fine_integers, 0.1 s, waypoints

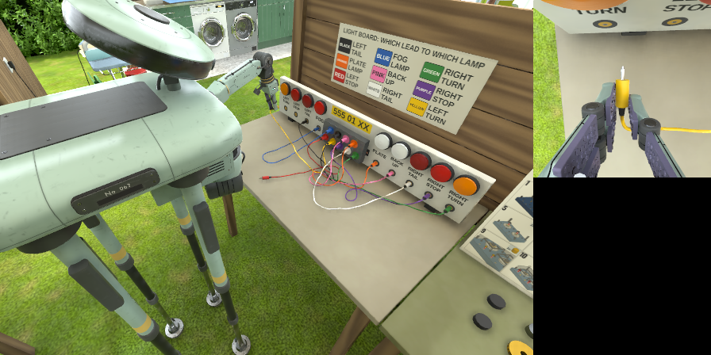R 751 427 929, 25 -2 -97, -4 -100 1, 13. Base. Camera 6 -545 1559, 43 60 -68, 81 -59 -1
75098,42704,92888,31026,-620,3982,1269,0,0,0

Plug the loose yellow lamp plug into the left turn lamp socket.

78077,44306,89531,31129,45,4103,0,11,-11,-1
